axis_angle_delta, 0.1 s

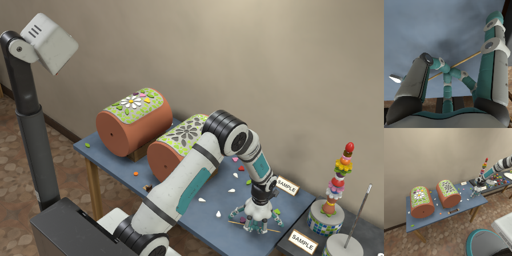R 593 -49 20, 0 0 -100, -87 -50 0, 2, tips 0 -7 132, 99 -32 140, 7 8 133, -6 7 133, -95 -31 142. Base. Camera -403 -521 1298, 62 50 -61, 65 -76 4

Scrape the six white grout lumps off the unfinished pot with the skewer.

position: 0.0 0.0 0.0; gripper: 0.0; thumb: 0.0 0.2 -0.2; index: -0.2 0.1 0.1; middle: -0.3 -0.3 -0.3; ring: 0.4 -0.4 -0.4; little: 0.5 0.1 0.2
base: 0.0 0.0 0.0
